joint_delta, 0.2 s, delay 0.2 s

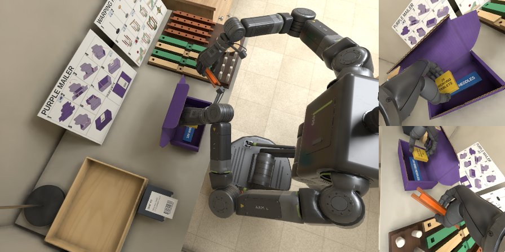R joints 48 57 -46 103 78 -61 -14, 486 -242 129, 3 3 -100, 68 73 4, 29, tips 15 24 124, 21 68 125, 4 68 125, -12 64 121, -27 65 110. L joints 54 15 -63 102 20 -96 65, 490 7 115, 2 0 -100, -100 -3 -2, 53, tips 13 -10 124, 20 -78 125, 4 -78 125, -12 -78 122, -28 -74 109. Torso joints 322. Base. Camera 403 314 999, 9 -30 -95, -95 -30 0

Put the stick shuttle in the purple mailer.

R500500500500502499498485t500520494i500490497m500493497r500499500l500500500 L460489459441453578523485t500476496i501513498m500507499r500504499l500500500 B500500500
